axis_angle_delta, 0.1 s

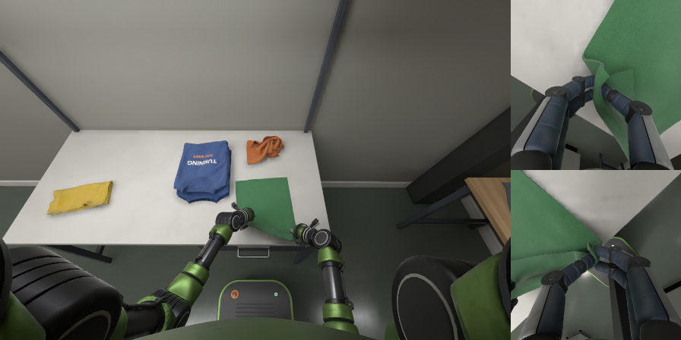R 347 -193 876, 11 0 -99, -66 -75 -7, 0, tips 0 -8 145, 12 8 146, -12 5 142. L 428 44 848, 11 0 -99, 60 -80 7, 0, tips 0 11 146, 12 -6 147, -12 -5 147. Base. Head 0 57. Camera 101 0 1831, 54 0 -84, 0 -100 0

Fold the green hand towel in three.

right position: -3.3 0.2 -1.9; rotation: -0.32 0.68 0.65 1.5; thumb: 0.0 2.7 -1.7; index: 0.0 -2.1 -1.1; middle: 0.0 -1.6 -0.7
left position: -2.6 0.0 -1.0; rotation: 0.00 0.46 -0.89 2.3; thumb: 0.0 -3.1 -1.9; index: 0.0 2.4 -1.4; middle: 0.0 2.4 -1.4
